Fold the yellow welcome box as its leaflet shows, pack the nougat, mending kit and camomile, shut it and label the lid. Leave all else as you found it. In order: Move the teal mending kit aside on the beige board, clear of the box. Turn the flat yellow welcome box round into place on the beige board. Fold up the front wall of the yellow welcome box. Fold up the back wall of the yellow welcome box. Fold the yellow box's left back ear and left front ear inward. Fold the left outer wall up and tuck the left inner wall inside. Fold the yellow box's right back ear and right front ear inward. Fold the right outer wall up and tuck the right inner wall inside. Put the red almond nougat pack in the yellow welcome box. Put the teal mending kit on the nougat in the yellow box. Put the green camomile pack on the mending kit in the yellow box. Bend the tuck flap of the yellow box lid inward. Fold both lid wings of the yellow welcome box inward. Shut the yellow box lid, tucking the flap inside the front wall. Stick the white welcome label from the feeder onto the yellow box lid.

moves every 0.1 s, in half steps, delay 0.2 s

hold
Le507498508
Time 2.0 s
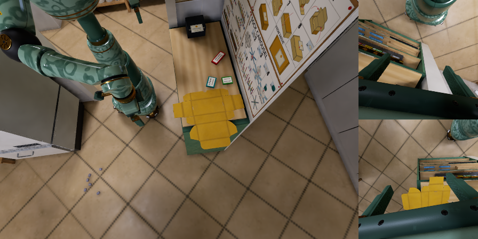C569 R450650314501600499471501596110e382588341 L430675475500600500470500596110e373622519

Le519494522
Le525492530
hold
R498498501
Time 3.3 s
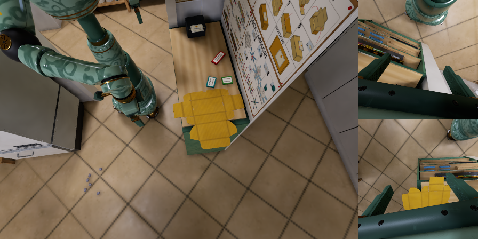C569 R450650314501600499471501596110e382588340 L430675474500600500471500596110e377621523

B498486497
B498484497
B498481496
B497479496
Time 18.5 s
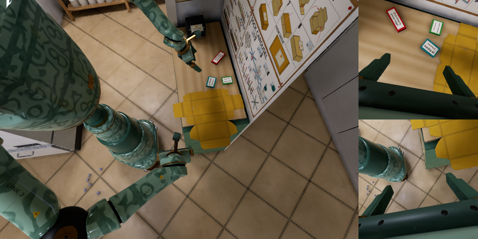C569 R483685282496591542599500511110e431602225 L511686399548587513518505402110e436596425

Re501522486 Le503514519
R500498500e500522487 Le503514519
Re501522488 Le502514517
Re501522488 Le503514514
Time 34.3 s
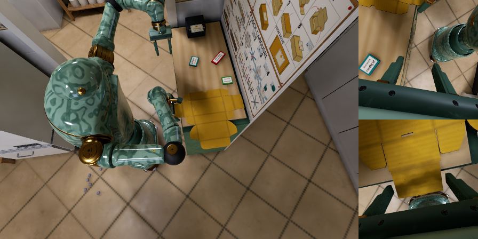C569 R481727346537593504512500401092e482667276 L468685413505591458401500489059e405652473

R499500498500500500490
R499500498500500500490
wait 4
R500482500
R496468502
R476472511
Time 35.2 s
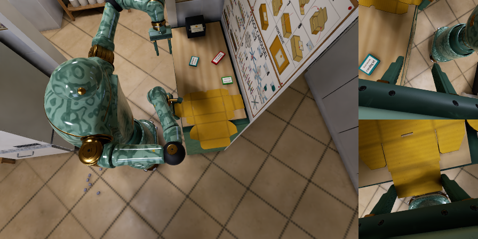C569 R481726346537593504512500401088e482666276 L468685413505591458401500489059e405652473

R455488522
R447498529
R447498529
R449498528501500497500
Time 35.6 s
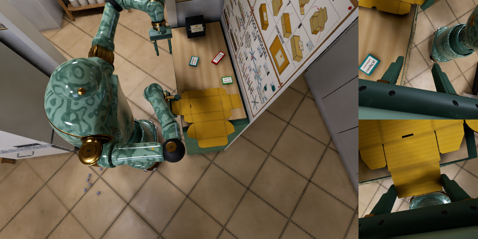C569 R475722349537593504511500401088e482663282 L468685413505591458401500489059e405652473

R452498528
R454500529e491490550
R457498526500498500500e490482544
R466498505500486500500e496484514
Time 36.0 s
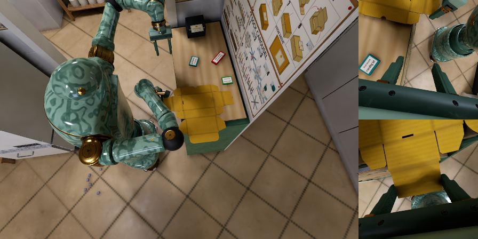C569 R466722355538593504511500401088e481663290 L468685413505591458401500489059e405652473

R473500483501472502500
R483500473501464502500
R493498474500464500500
R505498479500466500500
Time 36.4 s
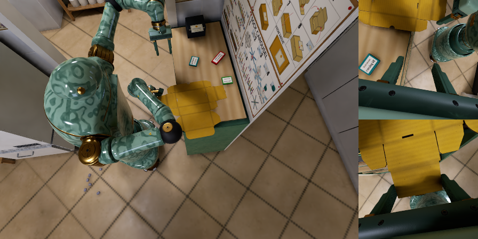C569 R459722356537593508521500402088e480660294 L467685413505591458401500489059e405652473

R515500481500466500500
R526500477500466500500
R538500473500466500500
R546500464502466499500
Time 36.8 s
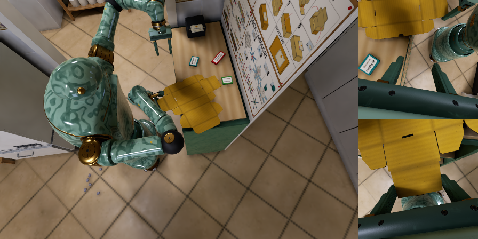C569 R460722351533592519549500413088e482660280 L468685413505590458401500489059e405652473

R550500457502466499500
R549500448502466499500
R549500444501468502500
R549498439501466502500
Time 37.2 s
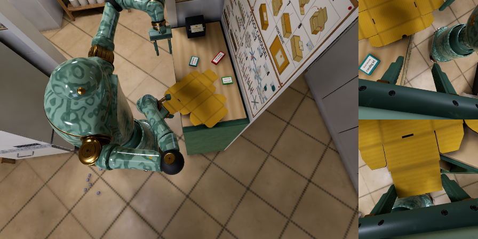C569 R468722344528592527568500427088e480661264 L468685413505590458401500489059e405652473

R548498438500466500500
R548500438502466499500
R549500439502466499500
R548500442500466500500
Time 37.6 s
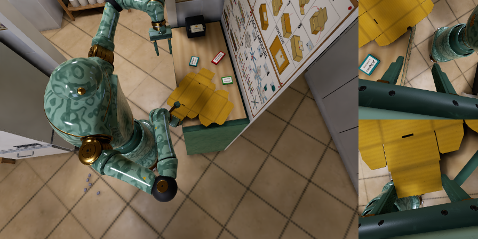C569 R479722332520592533584501446088e473662242 L468685413505590458401500489059e405652473

R546500446500466500500
R546512450500466500500
R548524454502464499500
R552520461502464499500
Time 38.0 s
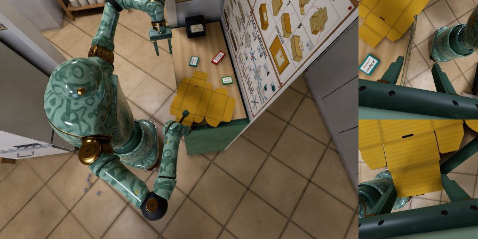C569 R489722320511592538595501469088e465663229 L468685413505591458401500489059e405652473

R557508467502466499500
R566500475499466498500
R566496480500468500500
R540476490499480512500
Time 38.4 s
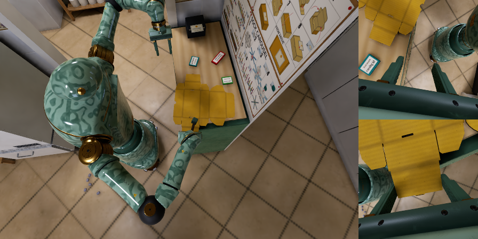C569 R501726311501591541600501495088e463665227 L468685413505591458401500489059e405652473

R509452495499492523500 L502500495501500497500
R496438500496498527500 L514502479494504481500
R496436500496500530500 L530506459485508460500
R500436500497500531500 L539508450482508450500
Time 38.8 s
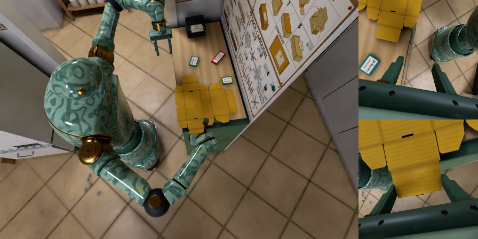C569 R509721308487591540599510511088e468663233 L468685412506591458401501489059e405651473

R503436501497500531500 L538508448481508449500
R507438501496500530500 L538508448481508449500
R508444502496500527500 L538506448481508449500
R506464503498500517500 L538506448481510449500
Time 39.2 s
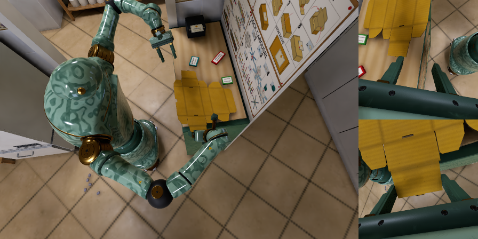C569 R509708308467586538594532510088e472657241 L475687403530580448405531493059e402656474

L534506450482510450500
L520502469487506468500
hold
L499498498
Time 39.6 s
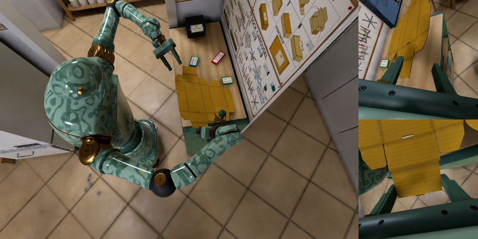C569 R511700308455582536589544510088e475653249 L484689392551558437422562493059e402661475

hold
hold
hold
hold
hold
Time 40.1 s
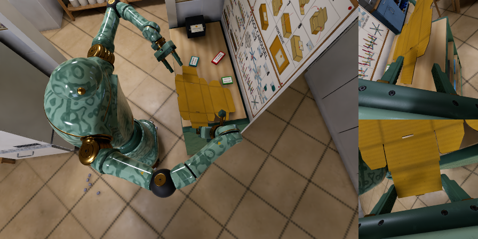C569 R511700308456582536589544510088e475654249 L485689390554554435425566492059e402662475

hold
L497498499
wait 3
L502502478
L506506456
R499498498501498502500 L506508444e552474488
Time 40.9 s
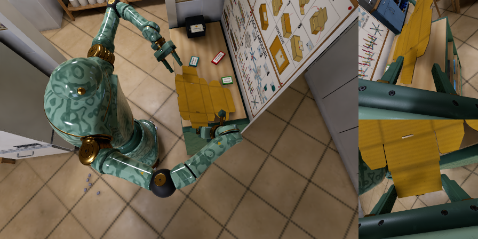C569 R511700308456582536589544510088e475654249 L484689390554554435425566492059e401662475

L504506445
R498498501500500500500 L504504448
L503504451500500500477
L503500469
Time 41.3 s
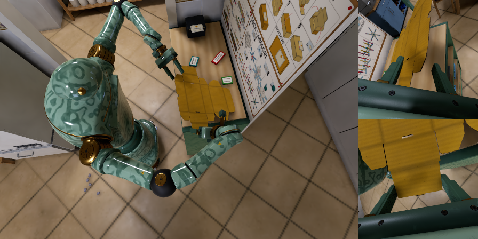C569 R511700308455582536589545511088e475654249 L486691379554554435425566492059e411657472

R499500498 L505494488500500500465
L504490500
L505492502
hold
